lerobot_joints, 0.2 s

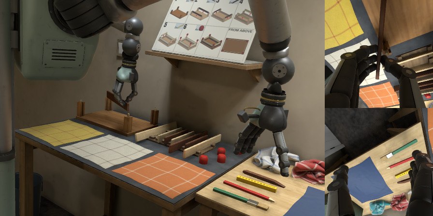R joints -53 132 28 104 -53 16 48, 508 -380 168, 0 0 -100, 0 100 0, 126, tips 0 -75 145, 23 74 147, 0 74 147, -23 74 147. L joints 107 62 -120 122 -77 0 -35, 410 332 153, -5 5 -100, 100 -5 -5, 2, tips 0 11 145, 23 -10 147, 0 -9 147, -23 -9 146. Torso joints 789. Base. Camera -138 -969 480, 48 85 -24, 88 -47 9
{"right_j1.pos": -52.8, "right_j2.pos": 132.4, "right_j3.pos": 27.9, "right_j4.pos": 104.0, "right_j5.pos": -52.9, "right_j6.pos": 16.1, "right_j7.pos": 48.3, "right_grip.pos": 100, "right_thumb_x.pos": 0.0, "right_thumb_y.pos": -75.3, "right_thumb_z.pos": 145.1, "right_index_x.pos": 23.0, "right_index_y.pos": 73.6, "right_index_z.pos": 146.7, "right_middle_x.pos": 0.0, "right_middle_y.pos": 73.6, "right_middle_z.pos": 146.7, "right_ring_x.pos": -23.0, "right_ring_y.pos": 73.6, "right_ring_z.pos": 146.7, "left_j1.pos": 107.2, "left_j2.pos": 62.0, "left_j3.pos": -119.8, "left_j4.pos": 122.2, "left_j5.pos": -77.1, "left_j6.pos": -0.1, "left_j7.pos": -35.0, "left_grip.pos": 2, "left_thumb_x.pos": 0.0, "left_thumb_y.pos": 10.6, "left_thumb_z.pos": 144.6, "left_index_x.pos": 23.0, "left_index_y.pos": -9.6, "left_index_z.pos": 146.8, "left_middle_x.pos": 0.0, "left_middle_y.pos": -9.4, "left_middle_z.pos": 146.7, "left_ring_x.pos": -23.0, "left_ring_y.pos": -9.1, "left_ring_z.pos": 146.5, "t1.pos": 789.5, "forward.pos": 0.0, "left.pos": 0.0, "turn_left.pos": 0.0}

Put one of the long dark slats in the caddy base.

{"right_j1.pos": -53.1, "right_j2.pos": 132.5, "right_j3.pos": 27.9, "right_j4.pos": 103.9, "right_j5.pos": -52.6, "right_j6.pos": 15.9, "right_j7.pos": 48.3, "right_grip.pos": 100, "right_thumb_x.pos": 0.0, "right_thumb_y.pos": -75.3, "right_thumb_z.pos": 145.1, "right_index_x.pos": 23.0, "right_index_y.pos": 73.6, "right_index_z.pos": 146.8, "right_middle_x.pos": 0.0, "right_middle_y.pos": 73.6, "right_middle_z.pos": 146.8, "right_ring_x.pos": -23.0, "right_ring_y.pos": 73.6, "right_ring_z.pos": 146.8, "left_j1.pos": 108.1, "left_j2.pos": 64.5, "left_j3.pos": -121.4, "left_j4.pos": 121.4, "left_j5.pos": -76.9, "left_j6.pos": -0.1, "left_j7.pos": -31.4, "left_grip.pos": 0, "left_thumb_x.pos": 0.0, "left_thumb_y.pos": -9.3, "left_thumb_z.pos": 133.7, "left_index_x.pos": 23.0, "left_index_y.pos": 2.4, "left_index_z.pos": 141.7, "left_middle_x.pos": 0.0, "left_middle_y.pos": 2.5, "left_middle_z.pos": 141.7, "left_ring_x.pos": -23.0, "left_ring_y.pos": 2.2, "left_ring_z.pos": 141.6, "t1.pos": 792.1, "forward.pos": 0.0, "left.pos": -0.1, "turn_left.pos": 0.0}
